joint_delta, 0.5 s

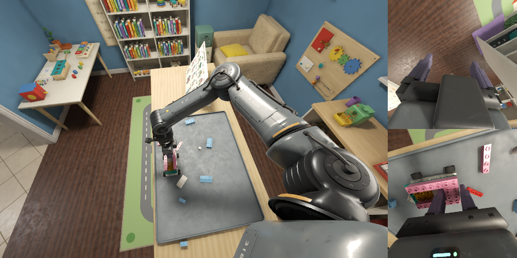R joints 86 37 -118 90 -58 -3 -80, 491 -238 83, 1 2 -100, 68 -73 -1, 36. L joints -11 110 -51 106 -25 5 101, 207 611 98, 0 0 -100, 0 -100 0, 94. Torso joints 557. Base. Head -55 58. Camera 200 -57 827, 31 -44 -85, -82 -58 0

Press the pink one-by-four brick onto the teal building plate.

R535495513462465546470495 L500500501499500500500500 B500500500
